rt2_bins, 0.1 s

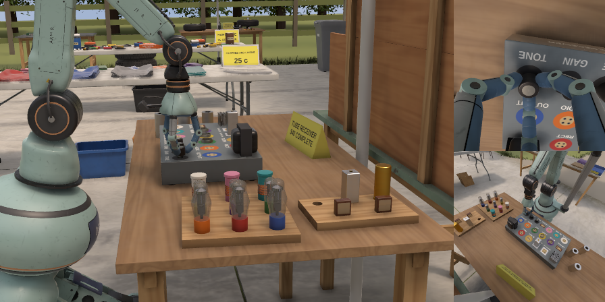R 264 -9 90, -2 -1 -100, 39 92 -1, 21, tips 0 -19 145, 15 9 145, -16 9 145. Base. Camera 188 -1429 459, 13 96 -26, 99 -14 -2

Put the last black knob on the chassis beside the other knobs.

0 128 128 126 128 128 128 244 128 126 129 130 130 129 126 129 129 128 128 128
